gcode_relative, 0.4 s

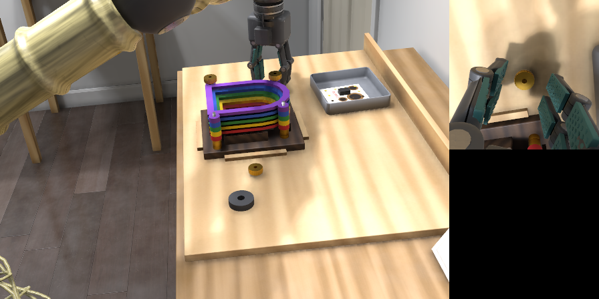R 837 -74 62, -1 0 -100, 66 -76 0, 50. Camera 277 -1131 640, 32 78 -54, 90 -42 -8

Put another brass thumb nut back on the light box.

G91 G1 X-0.4 Y-0.7 Z-23.6 A0.0 B-0.1 C1.6 S9.8
